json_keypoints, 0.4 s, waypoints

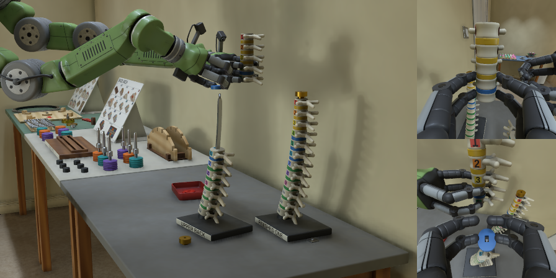R 633 -300 387, 83 25 -50, 31 -95 3, 10, tips 18 -18 128, 18 8 126, -18 21 130, -18 -21 130. L 702 -257 404, 30 -95 -10, -95 -30 0, 29, tips 19 22 146, 18 -23 146, -18 -24 146, -18 23 146. Base. Camera 213 -1713 520, 25 95 -19, 97 -26 -1
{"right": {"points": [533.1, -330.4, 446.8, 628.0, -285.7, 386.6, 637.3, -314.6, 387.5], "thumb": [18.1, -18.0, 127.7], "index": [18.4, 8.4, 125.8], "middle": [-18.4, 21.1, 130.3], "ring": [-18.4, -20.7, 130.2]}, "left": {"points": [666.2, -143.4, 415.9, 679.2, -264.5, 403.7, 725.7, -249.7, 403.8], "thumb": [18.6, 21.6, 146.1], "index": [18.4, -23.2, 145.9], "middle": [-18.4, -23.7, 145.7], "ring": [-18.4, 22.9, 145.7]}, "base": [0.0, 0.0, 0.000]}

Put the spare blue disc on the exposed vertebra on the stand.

{"right": {"points": [538.7, -331.4, 426.3, 632.3, -285.3, 365.0, 641.7, -314.3, 365.1], "thumb": [18.0, -18.0, 128.4], "index": [18.4, 8.5, 125.8], "middle": [-18.4, 9.7, 125.8], "ring": [-18.4, -9.2, 125.7]}, "left": {"points": [666.4, -143.4, 416.0, 686.4, -262.3, 403.8, 718.8, -252.0, 403.9], "thumb": [18.6, 6.8, 141.0], "index": [19.4, -2.0, 138.8], "middle": [-17.4, -1.7, 137.7], "ring": [-17.4, 0.9, 137.6]}, "base": [0.0, 0.1, 0.000]}
